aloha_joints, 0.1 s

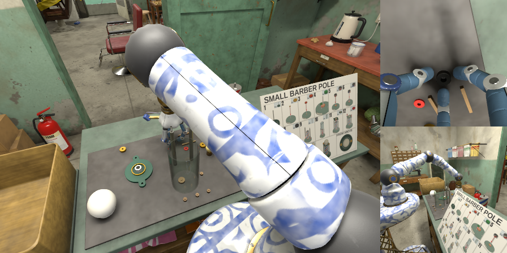R joints -12 64 -35 81 43 48 31, 599 -87 25, 0 -1 -100, 39 -92 1, 32, tips 0 -24 146, 21 12 147, -20 12 147. Torso joints 591. Base. Camera 101 181 589, 61 -44 -66, -59 -80 -1
[-0.218, 1.123, -0.608, 1.407, 0.747, 0.846, 0.540, 0.22, 0.000, -0.024, 0.146, 0.021, 0.012, 0.147, -0.020, 0.012, 0.147, 0.591, 0.000, 0.000, 0.000]

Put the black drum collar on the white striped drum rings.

[-0.213, 1.135, -0.602, 1.400, 0.751, 0.839, 0.539, 0.22, 0.000, -0.024, 0.146, 0.021, 0.012, 0.147, -0.021, 0.012, 0.147, 0.591, 0.000, 0.000, 0.000]
